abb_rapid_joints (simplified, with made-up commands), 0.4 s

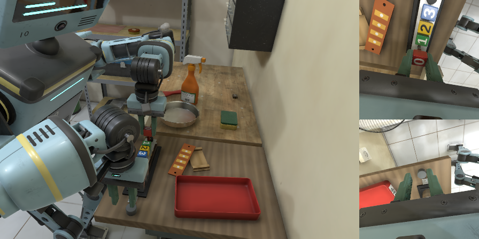R joints 131 55 -90 113 99 -96 -37, 468 -263 98, -1 0 -100, -100 -9 1, 31. L joints 133 15 -90 102 102 -90 3, 438 0 108, 0 0 -100, -100 -9 0, 26. Torso joints 348. Base. Camera 655 -587 563, -16 82 -55, 97 22 4
T_ROB_R: MoveAbsJ [131.4,55.0,-90.3,113.3,99.0,-95.6,-36.6], v10, fine, tool0;
T_ROB_R: g_MoveTo 31.2;
T_ROB_L: MoveAbsJ [133.5,14.6,-89.8,102.3,102.2,-90.4,2.9], v10, fine, tool0;
T_ROB_L: g_MoveTo 26.4;
Set_torso [348.0];
Set_base [0.0,0.0,0.0];

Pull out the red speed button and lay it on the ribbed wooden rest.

T_ROB_R: MoveAbsJ [131.4,55.0,-90.3,113.3,98.9,-95.6,-36.6], v10, fine, tool0;
T_ROB_L: MoveAbsJ [136.0,16.3,-88.7,93.6,104.5,-94.3,-6.9], v200, fine, tool0;
T_ROB_L: g_MoveTo 22.6;
